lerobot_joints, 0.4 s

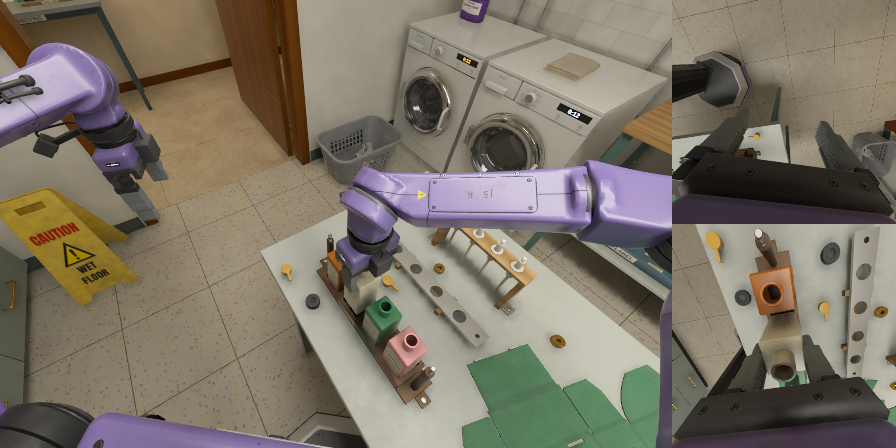R joints 108 22 74 110 77 91 18, 399 -4 153, 0 0 -100, 64 -77 0, 50. L joints 153 69 34 103 -35 -110 -11, 464 401 257, 0 0 -100, 94 33 0, 94. Torso joints 799. Base. Camera 125 11 649, 62 8 -78, 13 -99 0
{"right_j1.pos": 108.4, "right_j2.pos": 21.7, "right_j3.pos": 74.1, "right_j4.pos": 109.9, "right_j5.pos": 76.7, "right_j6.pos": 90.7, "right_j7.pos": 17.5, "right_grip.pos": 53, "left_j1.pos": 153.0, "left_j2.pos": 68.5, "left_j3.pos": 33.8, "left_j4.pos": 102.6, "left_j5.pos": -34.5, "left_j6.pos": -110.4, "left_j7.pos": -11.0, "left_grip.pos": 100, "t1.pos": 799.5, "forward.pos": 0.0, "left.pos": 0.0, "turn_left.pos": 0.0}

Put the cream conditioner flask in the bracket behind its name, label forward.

{"right_j1.pos": 104.7, "right_j2.pos": 20.8, "right_j3.pos": 71.5, "right_j4.pos": 109.6, "right_j5.pos": 73.8, "right_j6.pos": 87.0, "right_j7.pos": 20.0, "right_grip.pos": 42, "left_j1.pos": 153.0, "left_j2.pos": 68.5, "left_j3.pos": 33.8, "left_j4.pos": 102.6, "left_j5.pos": -34.5, "left_j6.pos": -110.4, "left_j7.pos": -11.0, "left_grip.pos": 100, "t1.pos": 799.5, "forward.pos": 0.0, "left.pos": 0.0, "turn_left.pos": 0.0}
